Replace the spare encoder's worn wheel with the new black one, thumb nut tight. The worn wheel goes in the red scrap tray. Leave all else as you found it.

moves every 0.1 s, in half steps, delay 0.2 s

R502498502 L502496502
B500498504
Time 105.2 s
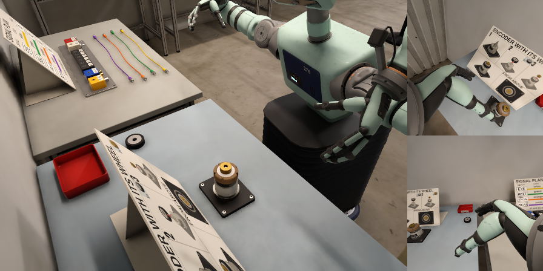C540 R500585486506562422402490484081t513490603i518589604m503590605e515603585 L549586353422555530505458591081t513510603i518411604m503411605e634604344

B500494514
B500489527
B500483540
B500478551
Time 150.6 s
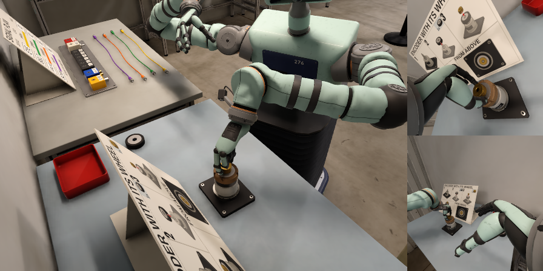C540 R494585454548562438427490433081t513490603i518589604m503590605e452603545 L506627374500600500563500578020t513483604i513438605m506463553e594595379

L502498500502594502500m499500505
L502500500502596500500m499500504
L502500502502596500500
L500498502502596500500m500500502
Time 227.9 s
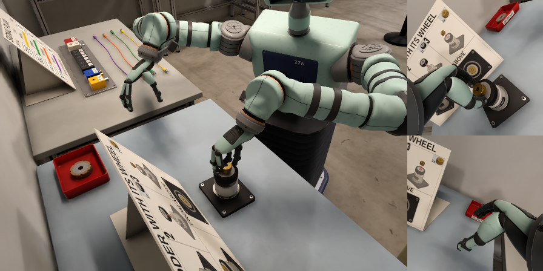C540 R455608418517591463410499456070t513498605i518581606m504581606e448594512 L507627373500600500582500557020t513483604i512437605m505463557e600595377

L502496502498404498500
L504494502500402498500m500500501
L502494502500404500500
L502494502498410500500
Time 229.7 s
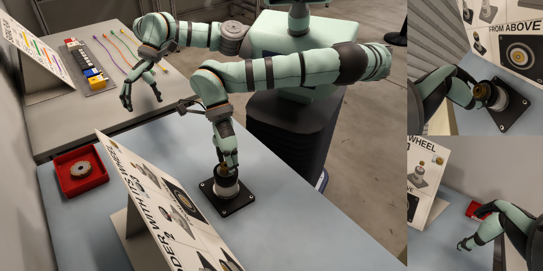C540 R455608418517591462410499456070t513498605i518581606m504581606e448594512 L506627373500600499462501593021t513484604i512437605m505464562e572576397

Lt500496500i500505500
Lt500496500i500504500
Li500501500
Lt500500501
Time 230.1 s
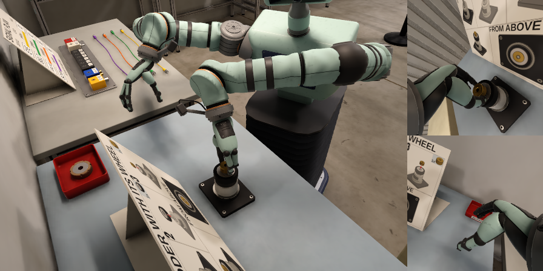C540 R455608418517591462410499456070t513498605i518581606m504581606e448594512 L506627373500600499462501593016t513481604i512441606m505464562e573576397

Lt500497500i501506499
Lt501493498i502511497m500500498
Lt501489497i502514496m500500497
hold
L504496502502522500500t501489497i502513497m500500497
L504496502502560500500
L502498502500588502500m500500497
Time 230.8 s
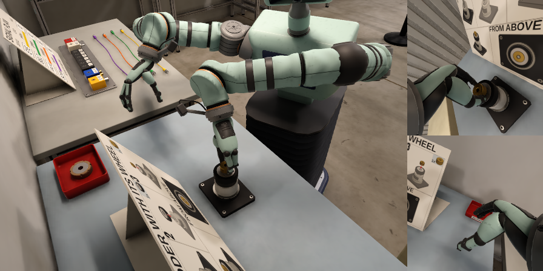C540 R455608418517591462410499456070t513498605i518581606m504581606e448594512 L506627373501600500464501593013t513479604i513443605m506464559e573576397

L502496502500596502500
L504496502500596502500
L502498502502596502500t500490498i501514496m500500498
L502498502502596500500
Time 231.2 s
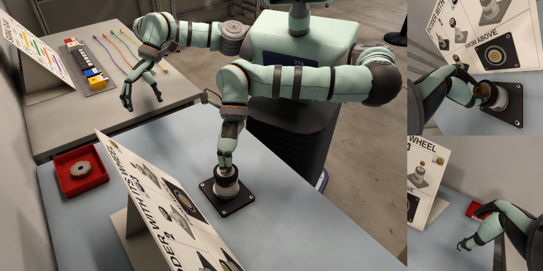C540 R455608417517591463410499456070t513498605i518581606m504581606e448594512 L506627373500600500529500596012t513478604i513442606m506464556e586582386

L504496502500596500500
L504496502500598500500m500499498
L504498502502598500500
L504498502502596500500
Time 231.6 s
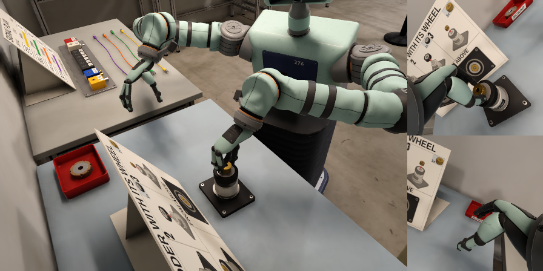C540 R455609418517591462410499456070t513498605i518581606m504581606e448594512 L506627373500600499586500551013t513478604i512443605m506463554e599595377

L504498502502596500500
L504498502502598500500
L502498504500598500500
L504496504500596500500
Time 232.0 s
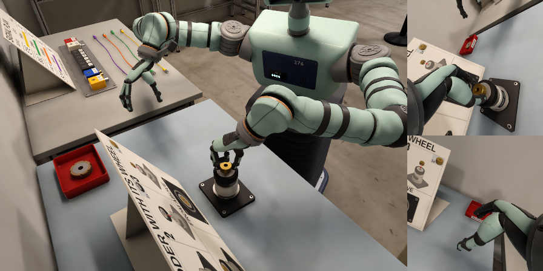C540 R455608418517591462410499456070t513498605i518581606m504581606e448594512 L506627373500600500598500480013t514478604i512442605m506463553e599604376

L504496502500596500500
L504498504500574500500
L504498504498536500500
hold
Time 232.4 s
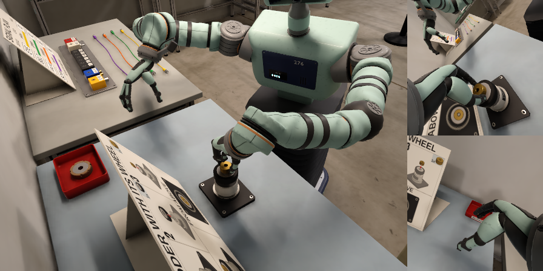C540 R455609418517591463410499456070t513498605i518581606m504581606e448594512 L506627373499600501560501420013t513478604i512443605m506463553e583604383

hold
hold
L504496502500496498500t500494499i501507499
L504496502500488500500t501500500i500500501
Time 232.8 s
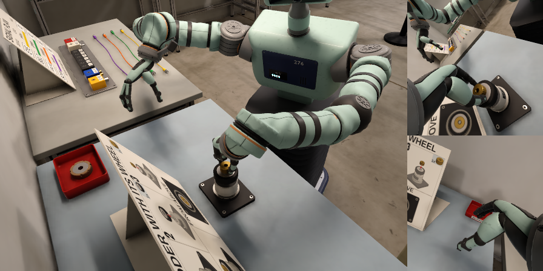C540 R455608418517591462410499456070t513498605i518581606m504581606e448594512 L506627373499600500552500415013t513479604i512443605m506463553e577602386

L506496502500454500500t500501500i500499500
L506498502500420500500t500501500i500498500e572534459
L506498502500406500500t500502500i500498499
L504496502500404502500t500503500i500498500
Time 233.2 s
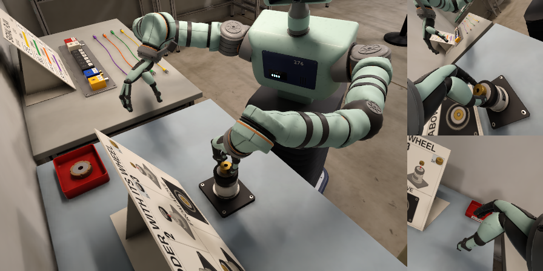C540 R455609418517591462410499456070t513498605i518581606m504581606e448594512 L506627373501600500572499430016t513480605i512441606m506463553e583604383

L502496502500404502500t500504500i500496500m500501504
L502496502500404502500m500501506
L502496502500404502500m500501506
L502496502500406502500i501500500m500500505
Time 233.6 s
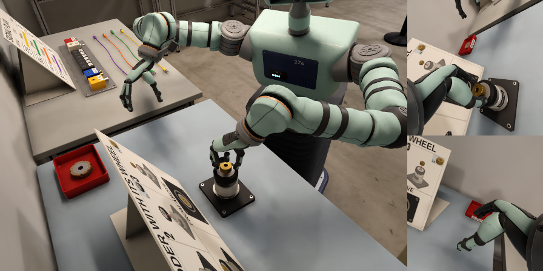C540 R455608418517591462410499456070t513498605i518581606m504581606e448594512 L507627373501600500600499497020t513483605i512438606m506463555e598605377

L502496502500406502500m500500504
L502496502500404502500
L500496502500404500500
L500496502500404500500
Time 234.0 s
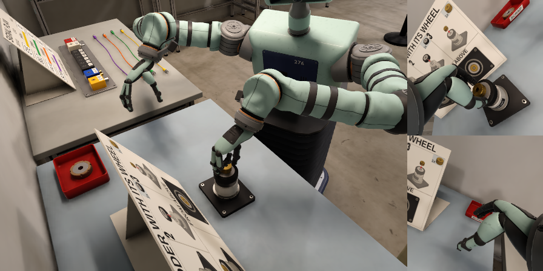C540 R455608418517591463410499456070t513498605i518581606m504581606e448594512 L507627373500600500576500564022t513484605i513437606m506464561e599595377

L502496502500404500500
L502496502500404498500
L502496504500404498500
L502494504498410498500
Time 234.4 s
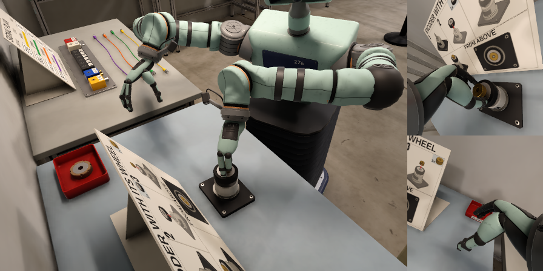C540 R455608418517591463410499456070t513498605i518581606m504581606e448594512 L506627373499600501513499599022t513485605i513437606m506464562e587584385

L502494504498444500500
hold
hold
hold
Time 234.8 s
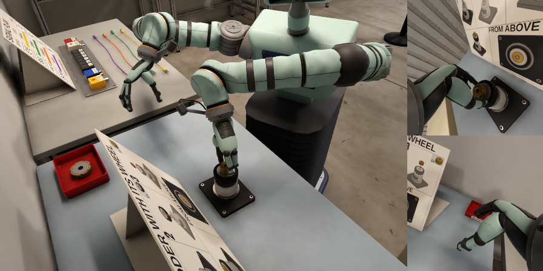C540 R455609418517591462410499456070t513498605i518581606m504581606e448594512 L506627373500600499462500593022t513485605i513437606m506464562e573577396

L504496502t500497500i500504500
Lt500495500i500506500
Lt500495500i500506500
Lt500495500i500504500
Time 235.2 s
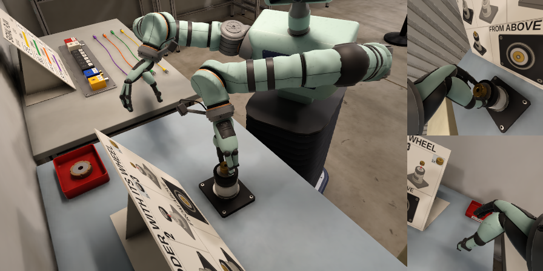C540 R455608418517591462410499456070t513498605i518581606m504581606e448594512 L506627373500600499462500593019t513483605i513439606m506464562e573577397

Lt500499500i500504499
L502496502500498500500t500495499i501508498m500500499
Lt500490497i501512496m500500497
Lt500489497i501513496
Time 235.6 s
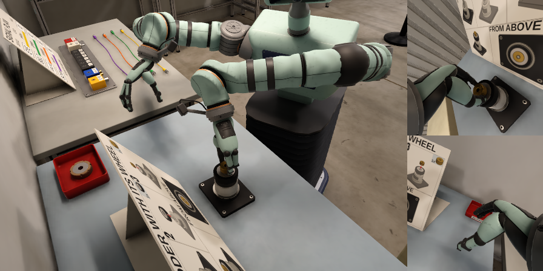C540 R455608418517591462410499456070t513498605i518581606m504581606e448594512 L506627373500600500462500592014t513480605i513442606m506464562e573577397

L504496502500508500500t501488497i502514496m500500497
L504498502500542500500m500500497
L504498502502578500500
L504496502502594500500m500500497e567552435
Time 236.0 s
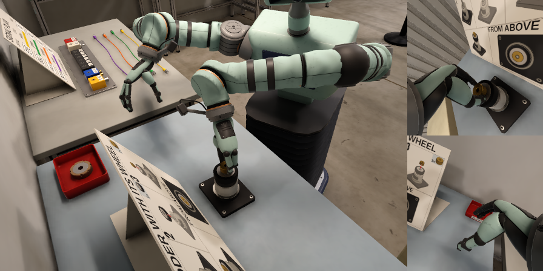C540 R455609418517591462410499456070t513498605i518581606m504581606e448594512 L506627373500600499468501595013t513479604i513443605m506464559e573577396

L504498502500596502500
L502498502500596502500
L502496502500596500500m500500498
L502498502502596500500
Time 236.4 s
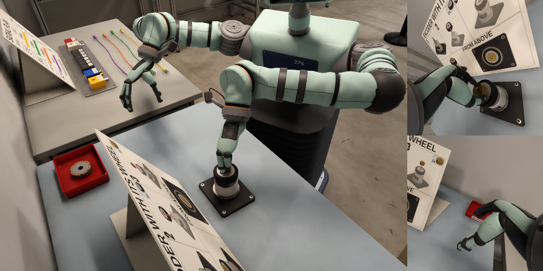C540 R455609417517591463410499456070t513498605i518581606m504581606e448594512 L506627373500600500537500593012t514478604i513443605m506464555e588585384

L504498502502598500500
L504498502500598502500m500499499
L504498502500596502500
L504496502502596500500
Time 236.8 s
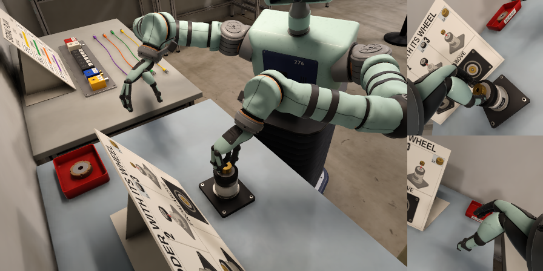C540 R455609418517591463410499456070t513498605i518581606m504581606e448594512 L506627373501600500590500543012t513478604i513443605m506464554e599598377

L502498502502596500500
L502498504500598500500
L504498504500598500500
L504498502500596500500
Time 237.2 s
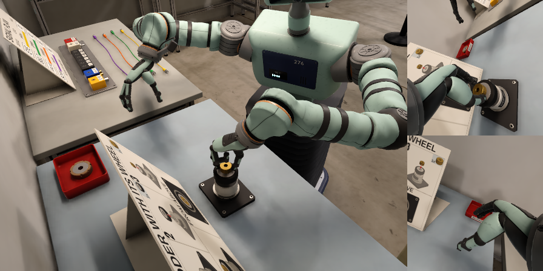C540 R455608418517591462410499456070t513498605i518581606m504581606e448594513 L506627373500600500596500471013t513478604i513442605m506463553e597606377

L504496502500590500500
L504496504498556500500
hold
hold
